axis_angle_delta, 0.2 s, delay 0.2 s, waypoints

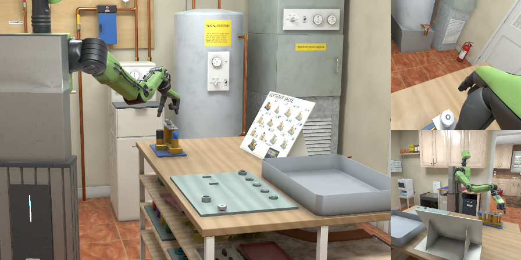R 730 -385 983, 10 12 -99, 74 -67 0, 71, tips 15 -11 123, 15 106 124, 6 44 76, -10 40 66. Base. Camera -1938 -566 1401, 98 2 -18, 2 -100 0

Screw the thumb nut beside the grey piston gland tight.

position: -0.6 -0.9 0.1; rotation: -0.76 0.29 -0.58 0.1; gripper: 6.1; thumb: 0.0 1.0 0.2; index: 0.0 -1.1 0.2; middle: 0.0 0.0 -0.2; ring: 0.0 0.0 0.0
base: 0.0 0.0 0.0
